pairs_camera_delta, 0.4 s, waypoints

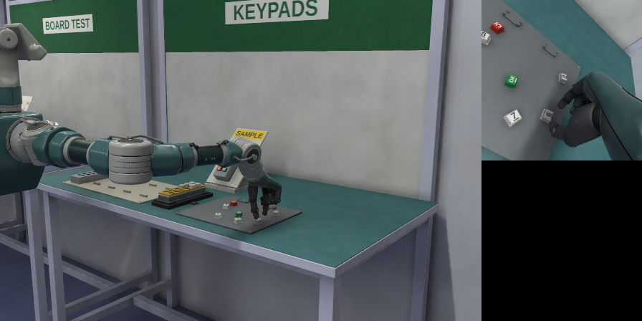R 57 150 1486, -1 98 21, 60 -16 78, 14, tips 15 27 124, 15 67 126, 6 44 74, -10 41 66, -22 39 59. Base. Camera 1300, 0 -98 -20

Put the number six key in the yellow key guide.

position x=-7 y=+12 z=+9 rotation rx=-0.5 ry=-1.3 rz=-0.8 grip=+1 thumb thumb_x=+0 thumb_y=+0 thumb_z=+0 index index_x=+0 index_y=-1 index_z=+0 middle middle_x=+0 middle_y=+0 middle_z=+0 ring ring_x=+0 ring_y=+0 ring_z=+0 little little_x=+0 little_y=+0 little_z=+0
